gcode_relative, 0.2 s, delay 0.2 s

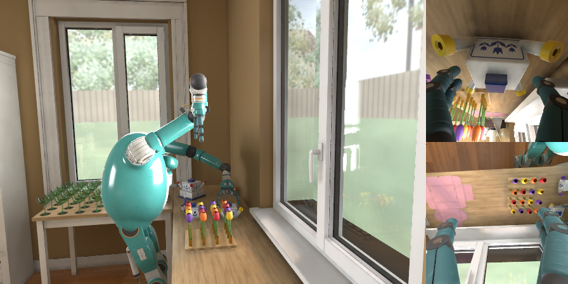R 288 -418 556, 0 0 -100, 0 100 0, 126, tips 0 -75 146, 12 74 147, -12 74 147. L 510 106 81, -3 -49 -87, 100 -4 -1, 118, tips 0 68 146, 12 -67 147, -12 -67 147. Base. Camera 180 -1610 656, 14 99 -10, 99 -14 -2

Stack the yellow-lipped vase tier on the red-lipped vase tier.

T2 G91 G1 X-0.7 Y-3.0 Z-6.5 A0.0 B0.0 C0.0 S104.8
T2 M100 (thumb) 0.0 -3.6 1.1
T2 M100 (index) 0.0 2.9 1.1
T2 M100 (middle) 0.0 2.1 1.1
